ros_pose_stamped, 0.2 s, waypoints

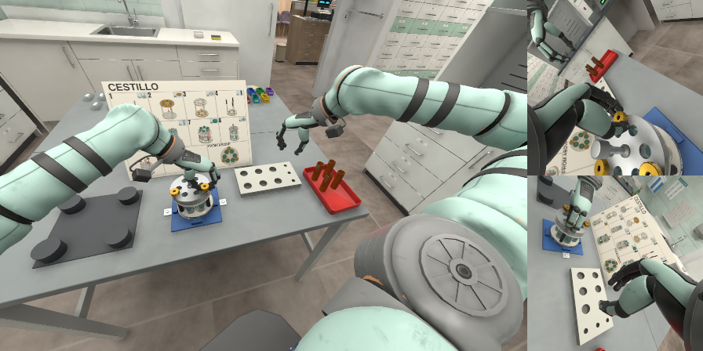R 397 -371 202, 0 0 -100, 94 34 0, 28, tips 13 19 104, 20 60 105, 5 59 105. L 469 -150 115, 0 -1 -100, 36 93 -1, 15, tips 14 -26 104, 20 -53 105, 6 -54 105. Base. Camera 140 -55 497, 52 -47 -71, -60 -80 9
right_pose: {position: {x: 0.3970, y: -0.3715, z: 0.2019}, orientation: {x: 0.572, y: 0.820, z: 0.000, w: 0.003}}
right_gripper: {position: 0.0280}
right_thumb: {thumb_x: 0.0127, thumb_y: 0.0189, thumb_z: 0.1043}
right_index: {index_x: 0.0203, index_y: 0.0596, index_z: 0.1051}
right_middle: {middle_x: 0.0052, middle_y: 0.0594, middle_z: 0.1049}
left_pose: {position: {x: 0.4685, y: -0.1499, z: 0.1149}, orientation: {x: -0.183, y: -0.983, z: 0.003, w: 0.001}}
left_gripper: {position: 0.0154}
left_thumb: {thumb_x: 0.0141, thumb_y: -0.0256, thumb_z: 0.1041}
left_index: {index_x: 0.0196, index_y: -0.0534, index_z: 0.1051}
left_middle: {middle_x: 0.0057, middle_y: -0.0539, middle_z: 0.1045}
base: {forward: 0.0000, left: 0.0000, turn_left: 0.000}

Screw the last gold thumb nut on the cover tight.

right_pose: {position: {x: 0.3968, y: -0.3712, z: 0.2022}, orientation: {x: 0.572, y: 0.820, z: 0.000, w: 0.003}}
right_gripper: {position: 0.0281}
right_thumb: {thumb_x: 0.0128, thumb_y: 0.0191, thumb_z: 0.1043}
right_index: {index_x: 0.0203, index_y: 0.0597, index_z: 0.1051}
left_pose: {position: {x: 0.4681, y: -0.1502, z: 0.1155}, orientation: {x: -0.183, y: -0.983, z: 0.002, w: 0.002}}
left_gripper: {position: 0.0004}
left_thumb: {thumb_x: 0.0133, thumb_y: -0.0335, thumb_z: 0.1020}
left_index: {index_x: 0.0191, index_y: -0.0498, index_z: 0.1041}
left_middle: {middle_x: 0.0052, middle_y: -0.0510, middle_z: 0.1038}
